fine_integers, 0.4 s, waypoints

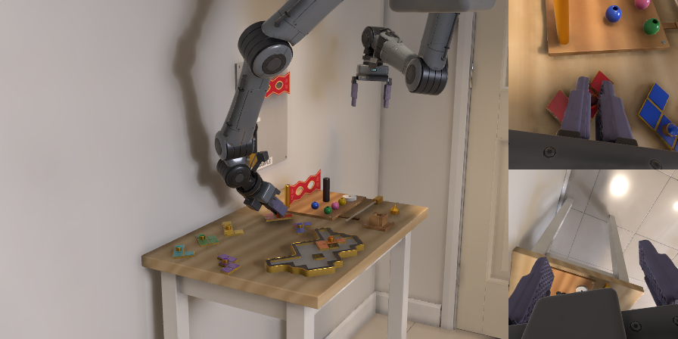R 364 -478 1007, 2 8 -100, -85 -53 -6, 94. L 392 68 791, -21 -73 -65, -96 27 0, 12. Base. Camera -472 1593 1333, 51 -83 -24, -85 -52 -1
36384,-47809,100650,-26811,14796,365,9400,39242,6765,79125,14284,-18920,6614,1236,0,0,0

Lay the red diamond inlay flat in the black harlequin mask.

36436,-47786,100658,-26811,14789,358,9400,39230,6760,81485,14286,-18927,6615,0,-11,8,0
